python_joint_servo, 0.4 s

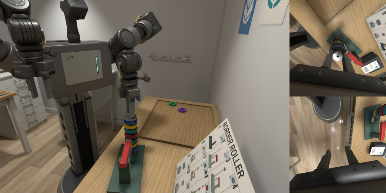R joints 150 40 -118 135 -67 40 -130, 360 -260 1153, 0 0 -100, 74 67 0, 45. L joints 119 -2 -112 86 -69 30 68, 522 8 1048, 0 0 -100, 94 -34 0, 29. Torso joints 726. Camera 992 -359 1377, -66 63 -40, 69 73 1
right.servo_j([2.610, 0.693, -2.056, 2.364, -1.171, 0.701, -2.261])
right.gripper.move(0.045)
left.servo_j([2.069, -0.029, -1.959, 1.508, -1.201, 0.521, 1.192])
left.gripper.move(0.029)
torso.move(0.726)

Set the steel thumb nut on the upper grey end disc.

right.servo_j([2.607, 0.693, -2.057, 2.364, -1.170, 0.698, -2.262])
left.servo_j([2.124, -0.052, -2.065, 1.533, -1.067, 0.571, 0.556])
left.gripper.move(0.000)
